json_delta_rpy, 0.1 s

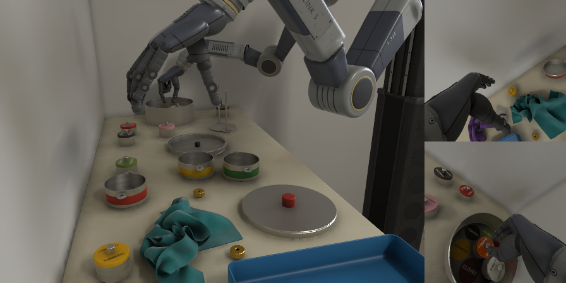R 543 -531 89, 3 0 -100, 100 -9 3, 10, tips 15 29 125, 15 62 126, 7 44 65, -10 42 57, -22 41 52. L 602 350 286, 3 0 -100, -100 0 -3, 96, tips 15 12 123, 21 -106 124, 4 -106 125, -13 -107 122, -28 -104 102. Base. Camera 658 868 404, -19 -92 -34, -98 21 -3

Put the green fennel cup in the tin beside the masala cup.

{"right": {"position": {"x": 6.2, "y": 18.6, "z": 6.2}, "grip": 0.18, "middle": {"middle_x": 0.0, "middle_y": -0.3, "middle_z": 1.4}}}
